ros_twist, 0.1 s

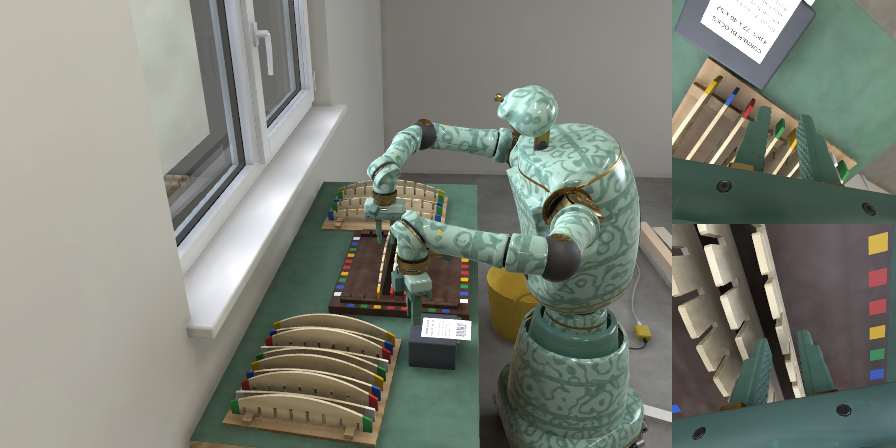R 568 -14 116, 0 1 -100, 98 -18 -1, 25. L 535 439 165, -1 1 -100, -20 98 1, 25. Base. Camera 654 1621 1001, 3 -89 -45, -100 0 -6

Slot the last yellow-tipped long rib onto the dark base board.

right_twist: {linear: {x: -0.012, y: -0.113, z: 0.162}, angular: {x: 0.00, y: 0.00, z: 0.00}}
right_gripper: {position: 0.025}
left_twist: {linear: {x: 0.000, y: 0.000, z: 0.000}, angular: {x: 0.00, y: 0.00, z: 0.00}}
left_gripper: {position: 0.025}
cmd_vel: {linear: {x: 0.000, y: 0.000}, angular: {z: 0.00}}
